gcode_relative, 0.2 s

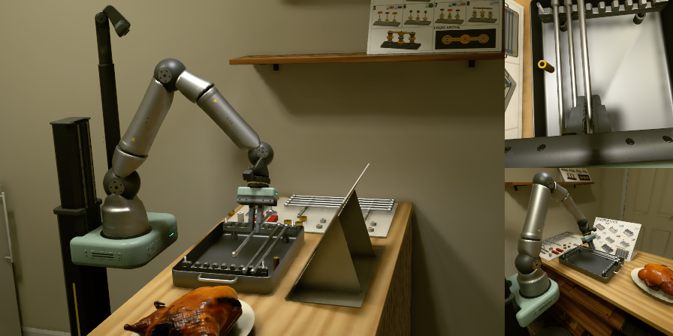R 496 -58 101, 1 -43 -90, -100 -3 0, 9. Base. Camera 1052 -1711 690, -31 92 -23, 95 31 -4

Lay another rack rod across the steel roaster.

G91 G1 X0.7 Y0.1 Z-20.2 A0.0 B0.0 C0.0 S0.0
